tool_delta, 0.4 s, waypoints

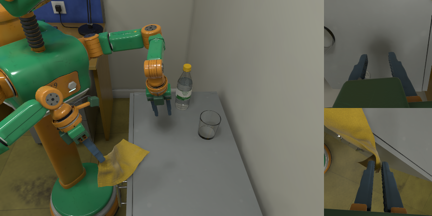R -156 601 412, 44 89 -11, 47 -33 -81, 13. L 34 631 634, 17 97 17, -99 17 1, 38. Camera 738, 3 69 72, 100 -5 0

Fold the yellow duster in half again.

R455544490503495502500 L522512497486506468506
